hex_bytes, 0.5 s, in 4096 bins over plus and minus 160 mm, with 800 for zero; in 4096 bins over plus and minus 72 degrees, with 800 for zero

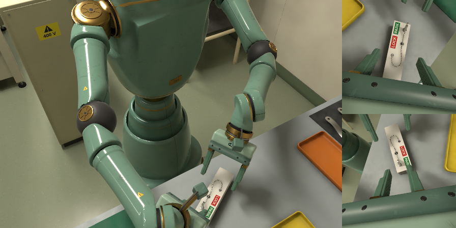R 61 712 324, 40 75 52, 80 -1 -61, 34. L 132 730 422, -32 82 -48, -85 -2 52, 80. Camera 1645, 0 75 67, 100 0 0

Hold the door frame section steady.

7F280190A800800800C2180D7C49BB8077FF7F461D
